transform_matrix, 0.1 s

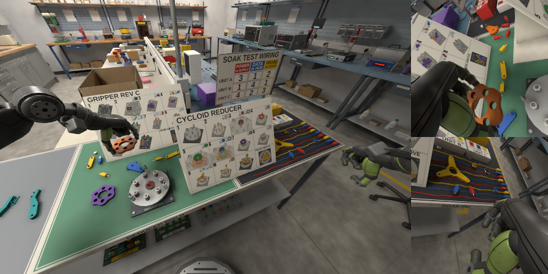R 350 -441 1035, 0 -1 -100, 97 -25 0, 23, tips 16 21 107, 17 74 108, 6 43 74, -10 40 66, -21 39 60. L 452 283 1062, 2 -1 -100, -81 59 -2, 49, tips 15 -3 125, 15 -90 126, 6 -45 63, -10 -43 56, -22 -42 51. Base. Head 0 41. Camera 104 0 1399, 75 0 -66, 0 -100 0
right matrix: 0.254 0.967 -0.003 0.350 0.967 -0.254 -0.008 -0.441 -0.009 -0.001 -1.000 1.035; gripper: 0.023; thumb: 0.016 0.021 0.107; index: 0.017 0.074 0.108; middle: 0.006 0.043 0.074; ring: -0.010 0.040 0.066; little: -0.021 0.039 0.060
left matrix: -0.592 -0.806 0.015 0.452 -0.806 0.592 -0.009 0.283 -0.002 -0.017 -1.000 1.062; gripper: 0.049; thumb: 0.015 -0.003 0.125; index: 0.015 -0.090 0.126; middle: 0.006 -0.045 0.063; ring: -0.010 -0.043 0.056; little: -0.022 -0.042 0.051
base: 0.000 0.000 0.000
head: 0.001 0.721

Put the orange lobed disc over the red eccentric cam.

right matrix: 0.254 0.967 -0.004 0.351 0.967 -0.254 -0.008 -0.441 -0.009 -0.002 -1.000 1.034; middle: 0.006 0.043 0.073; little: -0.021 0.039 0.059
left matrix: -0.620 -0.785 0.014 0.449 -0.785 0.620 -0.009 0.279 -0.001 -0.017 -1.000 1.058; gripper: 0.035; thumb: 0.015 -0.016 0.125; index: 0.016 -0.076 0.126; ring: -0.011 -0.043 0.056; little: -0.021 -0.042 0.051
head: 0.003 0.720
